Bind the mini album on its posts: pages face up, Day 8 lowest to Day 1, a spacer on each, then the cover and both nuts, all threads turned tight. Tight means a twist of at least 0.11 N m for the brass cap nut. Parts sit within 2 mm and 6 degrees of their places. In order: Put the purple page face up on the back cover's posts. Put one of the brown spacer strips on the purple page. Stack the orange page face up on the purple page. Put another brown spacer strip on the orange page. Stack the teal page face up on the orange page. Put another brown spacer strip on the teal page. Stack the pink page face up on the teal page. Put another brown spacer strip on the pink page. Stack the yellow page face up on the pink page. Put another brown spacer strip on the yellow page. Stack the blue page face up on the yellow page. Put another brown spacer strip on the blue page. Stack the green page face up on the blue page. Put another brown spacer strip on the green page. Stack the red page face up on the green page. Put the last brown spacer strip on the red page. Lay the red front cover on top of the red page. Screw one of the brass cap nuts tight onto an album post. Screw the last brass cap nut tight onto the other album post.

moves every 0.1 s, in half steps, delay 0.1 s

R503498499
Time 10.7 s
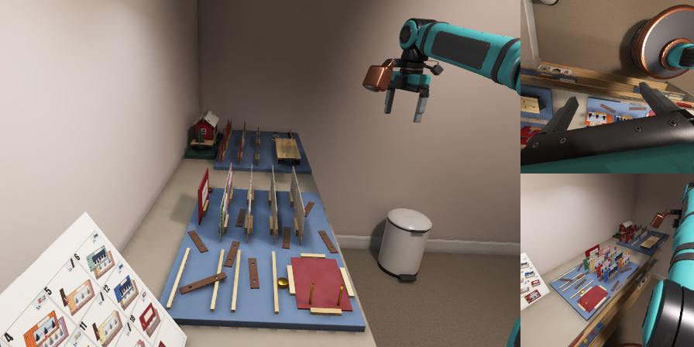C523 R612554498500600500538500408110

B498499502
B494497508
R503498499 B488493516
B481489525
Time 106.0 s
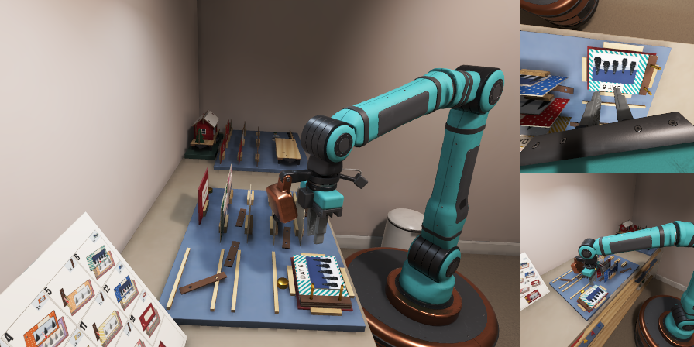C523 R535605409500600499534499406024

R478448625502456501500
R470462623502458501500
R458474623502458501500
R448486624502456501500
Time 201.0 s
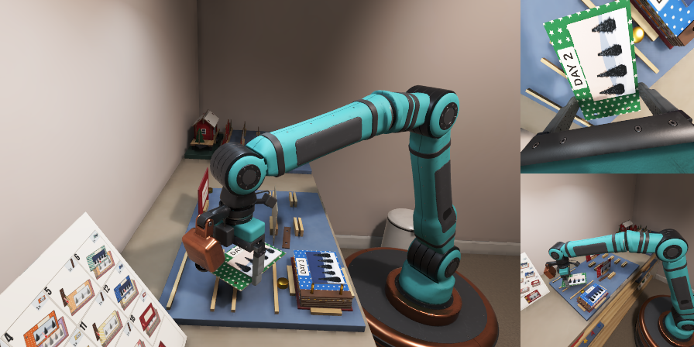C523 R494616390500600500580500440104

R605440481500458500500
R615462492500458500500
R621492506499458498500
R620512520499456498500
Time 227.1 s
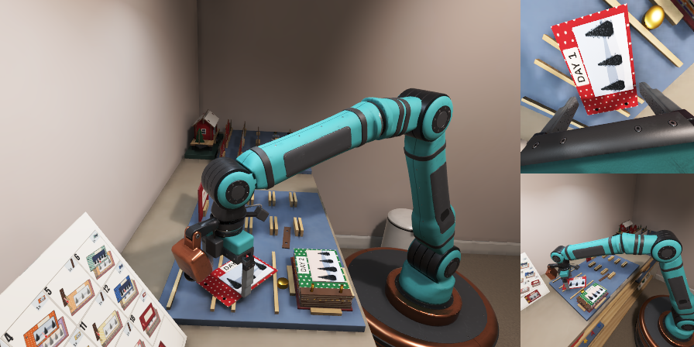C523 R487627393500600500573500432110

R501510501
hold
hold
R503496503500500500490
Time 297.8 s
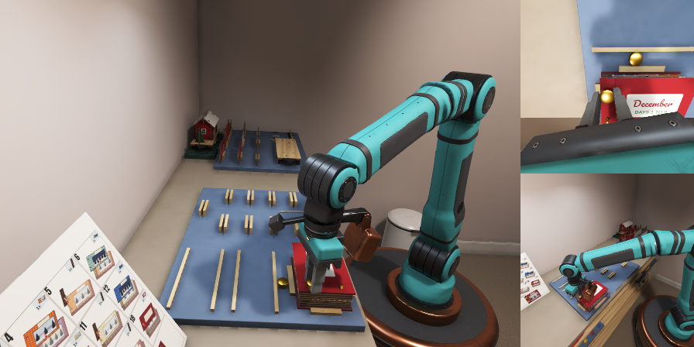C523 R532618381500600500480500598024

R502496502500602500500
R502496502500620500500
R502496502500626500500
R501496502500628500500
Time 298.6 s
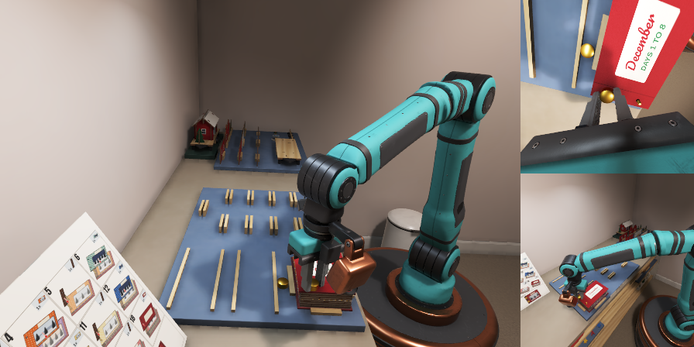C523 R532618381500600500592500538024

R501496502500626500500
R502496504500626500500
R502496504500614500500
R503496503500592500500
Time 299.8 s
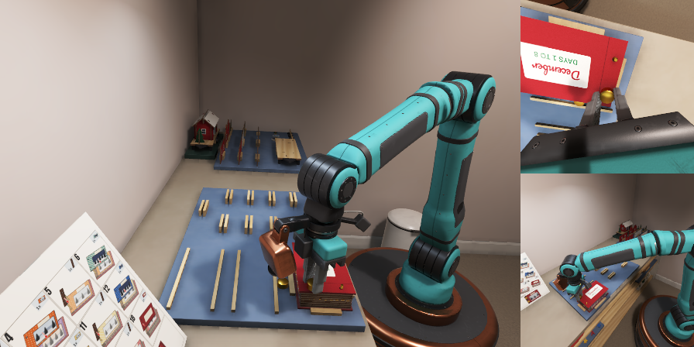C523 R532618381500600500536500407024

R501496503500550500500
hold
R502496502500512500500
hold
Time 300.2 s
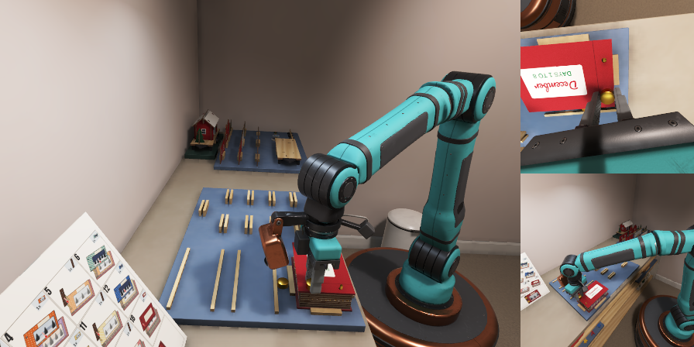C523 R532618381500600500512500401024

hold
hold
R502496502500518500500
R502496502500532500500
R502496502500530500500
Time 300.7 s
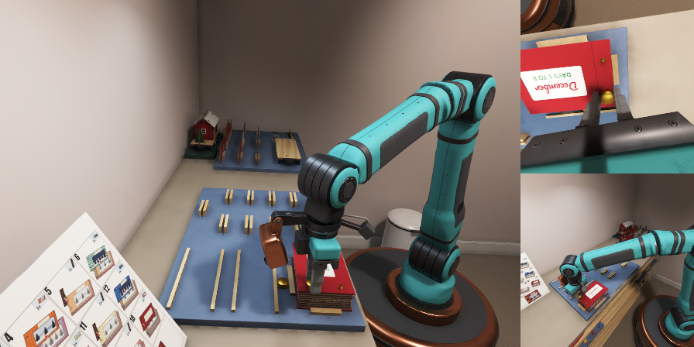C523 R532618381500600500506500400024

hold
hold
hold
R500496502500502500510
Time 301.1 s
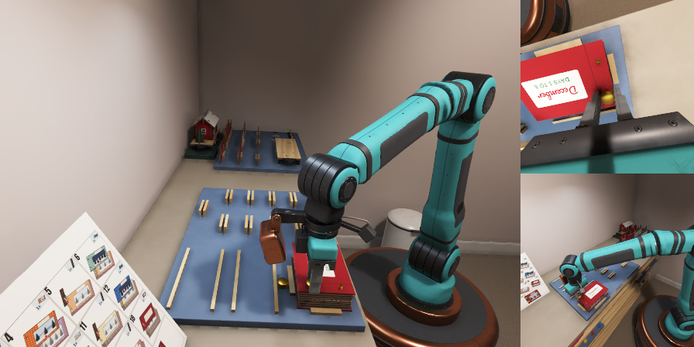C523 R532618381500600500497500400024

hold
hold
R502498502
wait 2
R502490502
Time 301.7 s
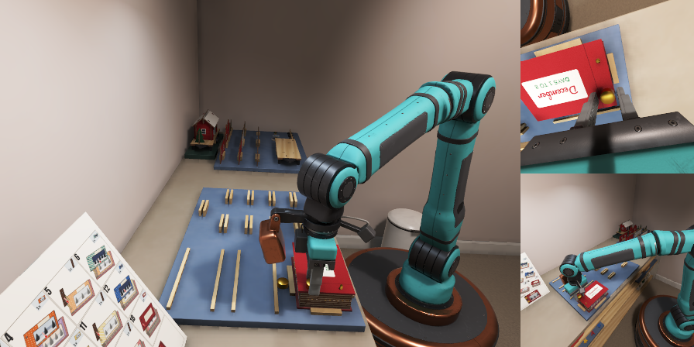C523 R532618381500600500496500400034

R502482502500500500504
R498460506
R492440510
R479426525
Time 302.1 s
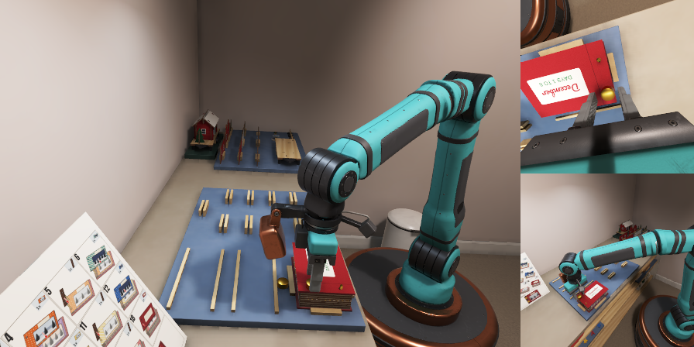C523 R532614381500600500496500400038

R466430540
R456466550500498500500
R454508554
R458554550
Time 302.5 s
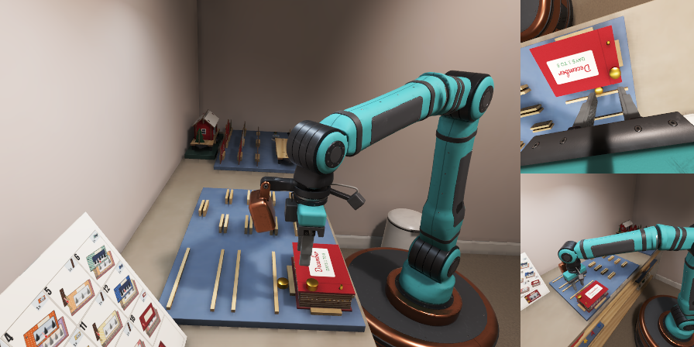C523 R525605388500600500496500400038

R463578541
R475580529
R485564521500498502500
R494538512
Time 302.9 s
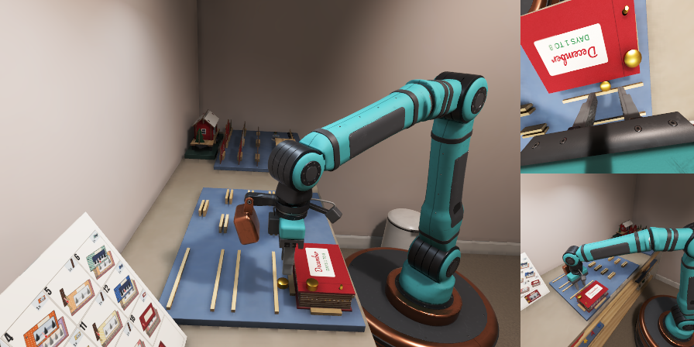C523 R519618394501600500497500400038

R498518506
hold
hold
R502498502
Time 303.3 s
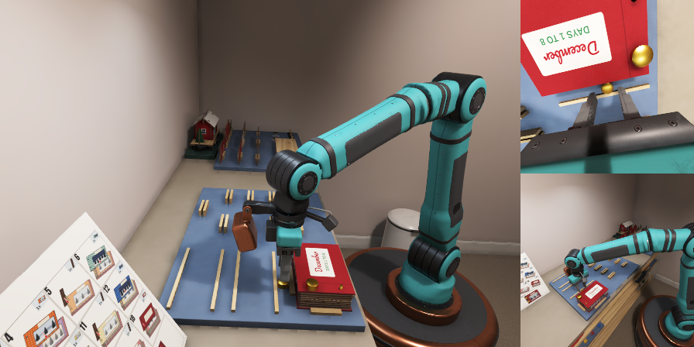C523 R518622395500600500498500400038

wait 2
R502506502
R502516502
R502532502
R504540502
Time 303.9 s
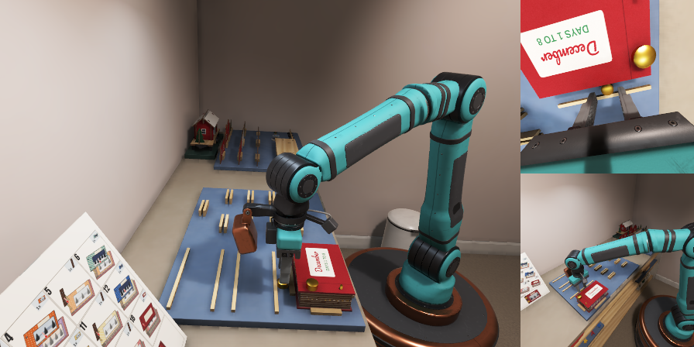C523 R518624395500600500498500400038

R504536502
R502524502
hold
hold
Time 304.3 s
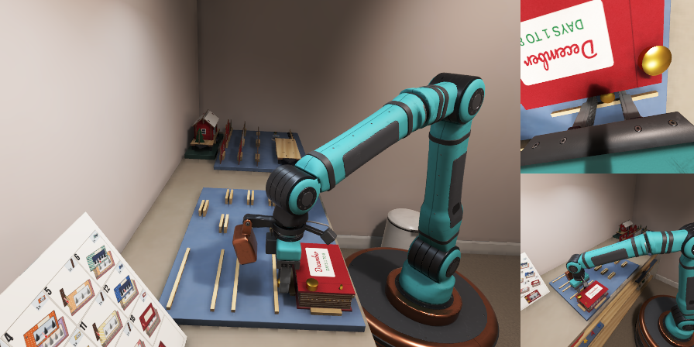C523 R519630395500600500498500400038

R502498502
R502498502500500500481
hold
hold
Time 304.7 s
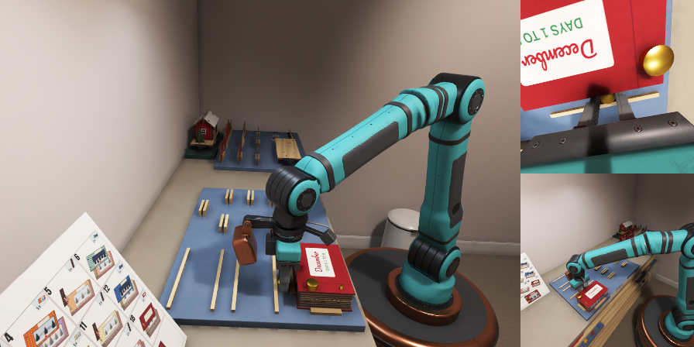C523 R519630395500600500498500400024

hold
hold
R502498502500500500493
R502498502500500500504
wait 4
R502490502
R502478502
R502456502500496500500
R502438502500492500500
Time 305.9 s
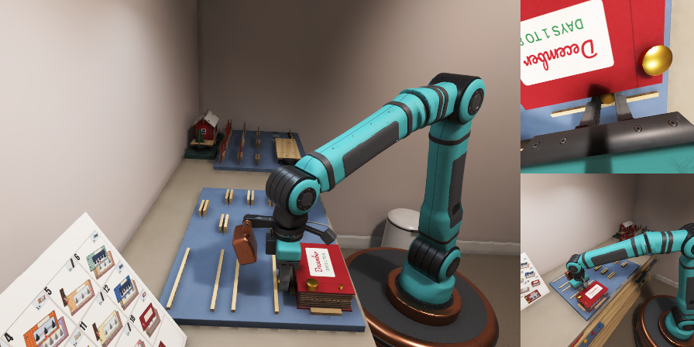C523 R519629395500600500498500400024

R506434500500480500500
R508440498500470500500
R510450498500460500500
R508456499500458500500
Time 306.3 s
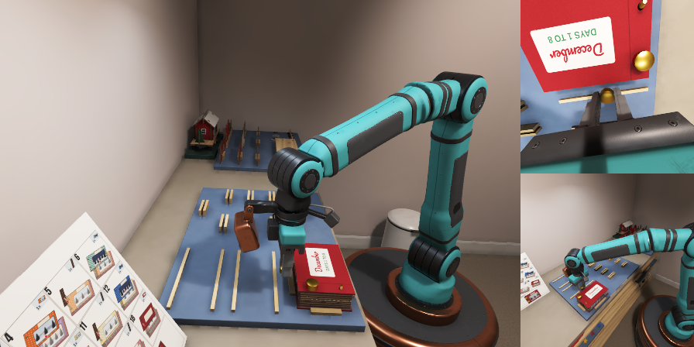C523 R519620395500600500508500400024

R510462497500456500500
R513466495498456500500
R521476491498454499500
R529484491500456500500
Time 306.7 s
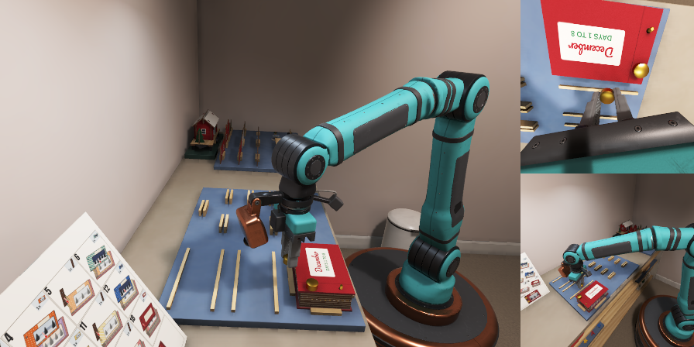C523 R521613394500600500534500406024

R533492489500456500500
R536494487500456500500
R537496485498456499500
R536496484500456500500
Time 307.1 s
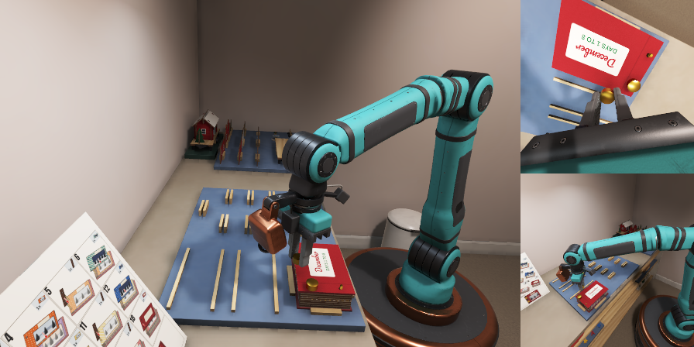C523 R526611392500600500558500419024

R536498485500456500500
R535498486500454500500
R536498486499454499500
R537496486499456498500
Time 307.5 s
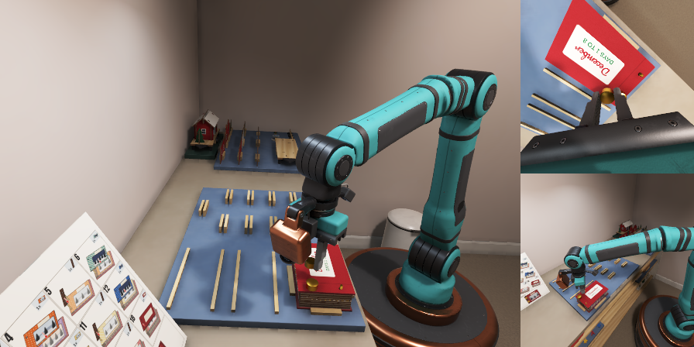C523 R532611389500600500578500438024

R537496487500456500500
R538496485498456501500
R538496486498454501500
R535496485500456500500
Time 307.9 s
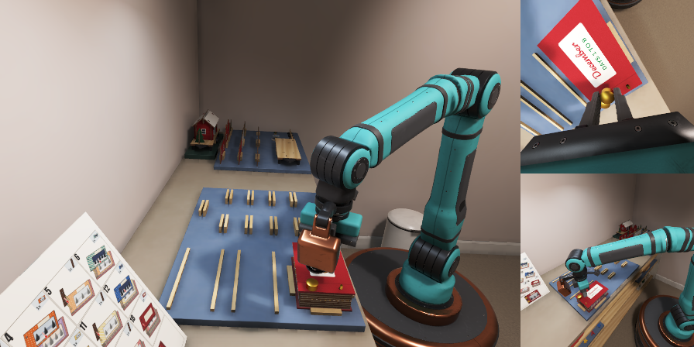C523 R538611386500600500592500462024

R535496486500456500500
R534498487500458500500
R529502490500466500500
R521504493500476498500
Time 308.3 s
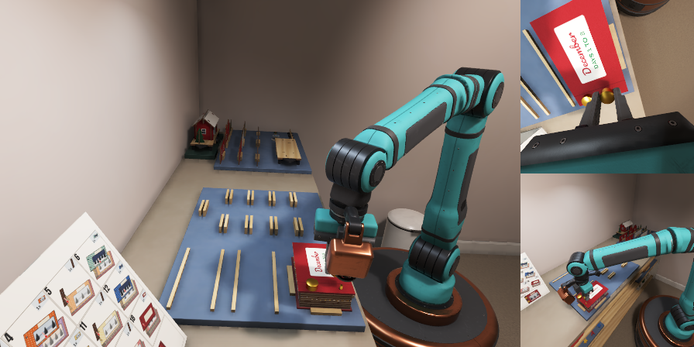C523 R544611383499600500599501488024

R512506497
R506504500500494500500
hold
hold
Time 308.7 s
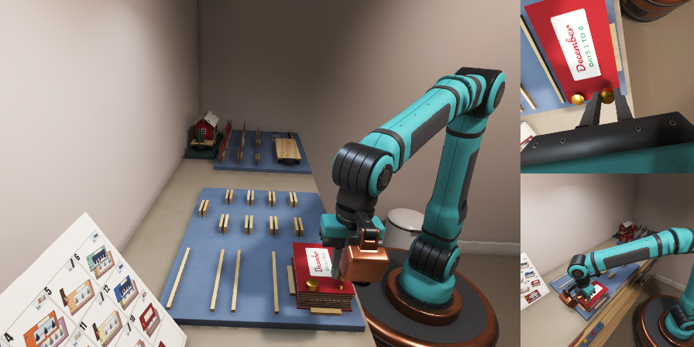C523 R547613382500600500600500499024

hold
R500500498
R500506496
R500512494
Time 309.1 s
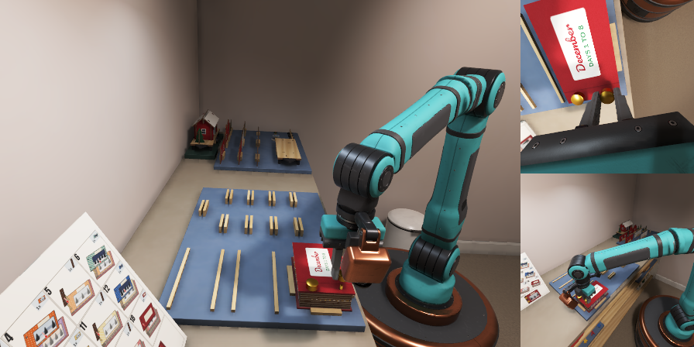C523 R547613382500600500600500499024

R500516496
R500516498
R500514500
R502510502
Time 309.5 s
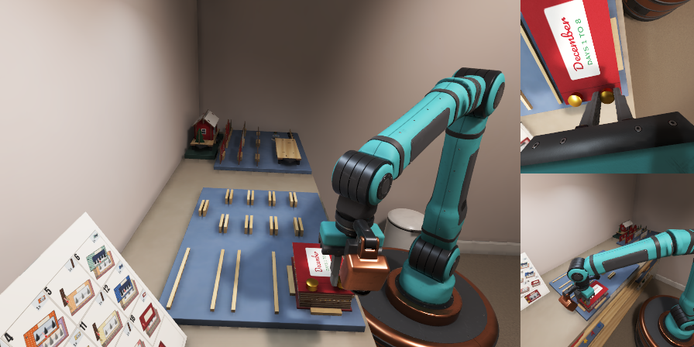C523 R547616381500600500600500499024

R502506502
R502502502
hold
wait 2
R500500502500546500500
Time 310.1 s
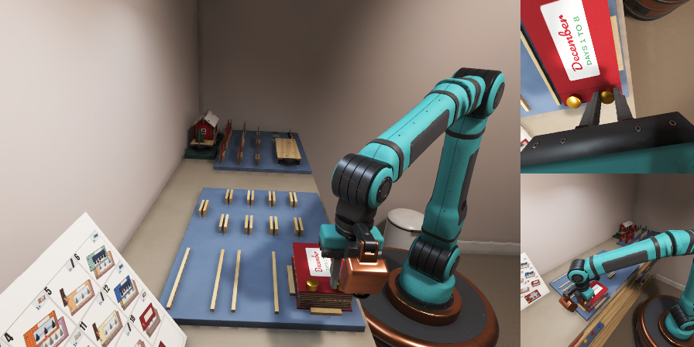C523 R547617381500600500600500499024

R500500502500592500500
R500500502498626500500
R500500502498634500500
R501500502500636500500
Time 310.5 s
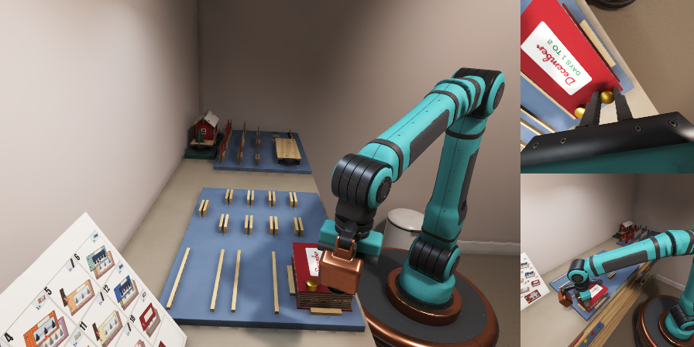C523 R547617381500600500586500449024

R500500503500636500500
R500500503500636500500
R501500503500636500500
R501500503502636501500
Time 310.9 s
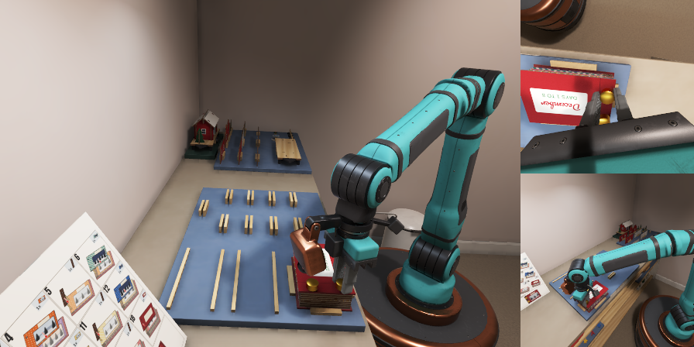C523 R547617381500600499521499402024

R500500504502636500500
R500500504500636500500
R501500504500636500500
R500500504502636499500
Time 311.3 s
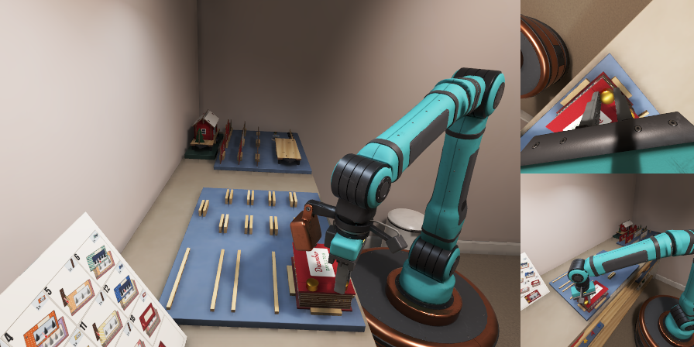C523 R547618381500600499442499419024

R501500504503636500500
R501500506503636500500
R500498504500636500500
R501498504500636500500
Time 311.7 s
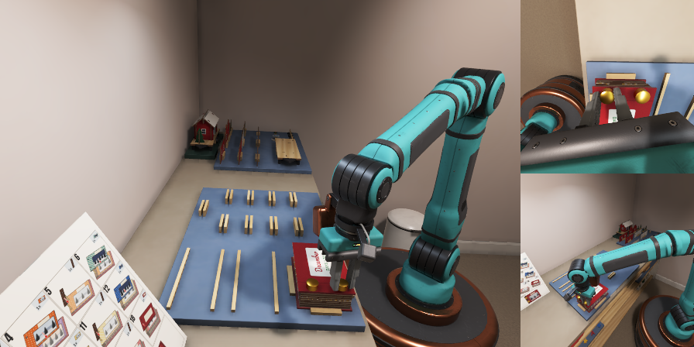C523 R547618381500600500401500487024

R502498504500628500500
R501498504500590498500
hold
R502498503500514500500
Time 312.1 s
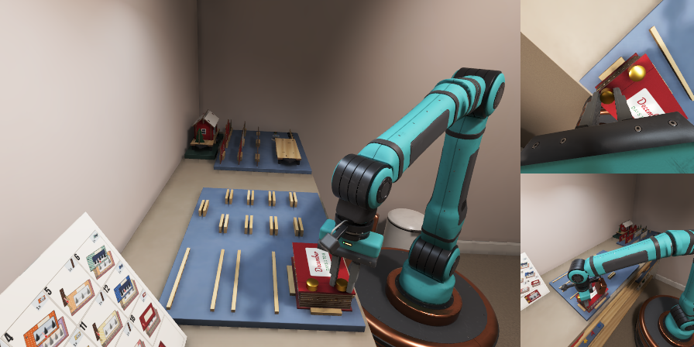C523 R546618381500600499415500552024

hold
hold
R501498504502500499510
hold
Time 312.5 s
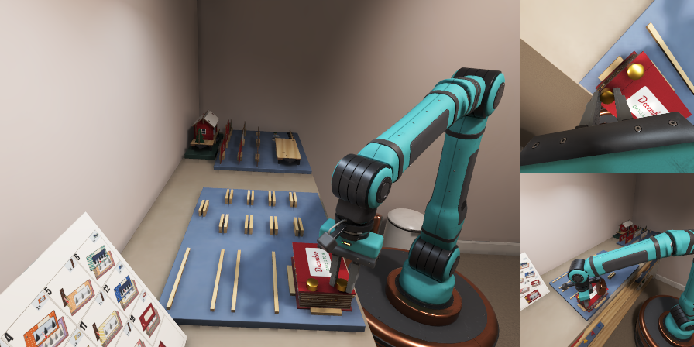C523 R547618381500600499416500555024

hold
hold
R503498501500498500500
R503500501500486500500
R503500501500466500500
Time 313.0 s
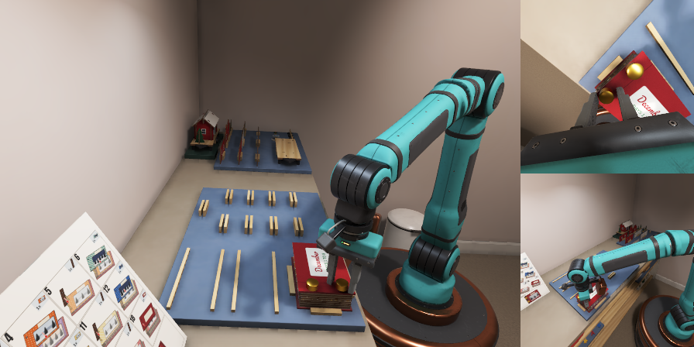C523 R546618381500600500416500554034

R501500502498428501500
R501498502498394501500
R502496504500372500500
R502496502500366500500
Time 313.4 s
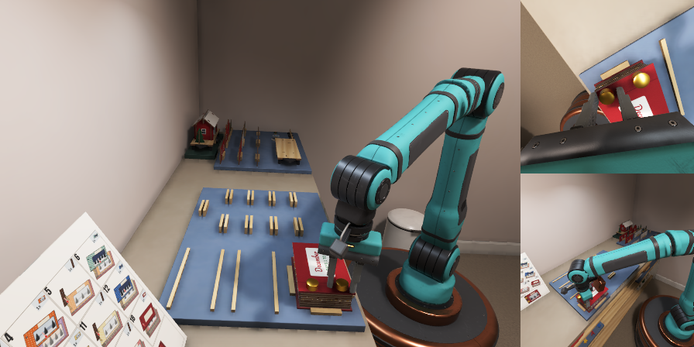C523 R546618381500600500402500520034

R502496502500364500500
R502498500500364502500
R501498503499364502500
R503498502499364502500
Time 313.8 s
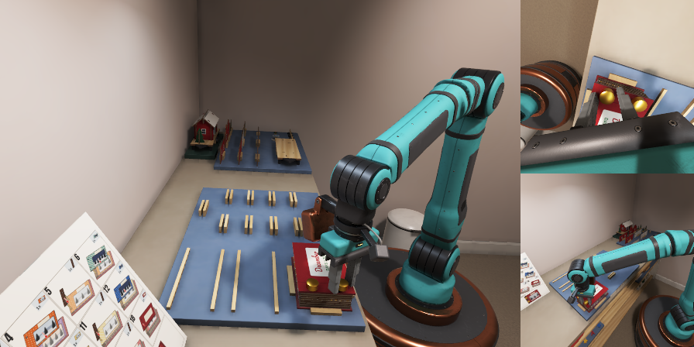C523 R546618381500600500419500442034

R503496503500364500500
R501496502500364500500
R501496502500364500500
R500498502500364500500
